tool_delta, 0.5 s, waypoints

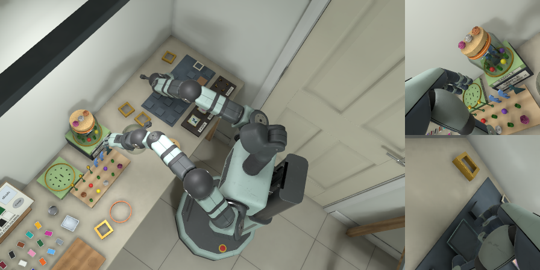R 15 1509 918, 1 100 0, 56 -1 83, 36, tips 13 6 94, 12 73 95, 5 36 62, -8 33 55. L -157 1259 475, 0 100 0, 96 0 -28, 81, tips 13 10 103, 18 -89 104, 3 -89 105, -11 -90 102. Base. Camera 1526, 13 91 39, 99 -14 0

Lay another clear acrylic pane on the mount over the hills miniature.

R500500505500500500493t500505497i501495497m500500499r500500500 L500500500
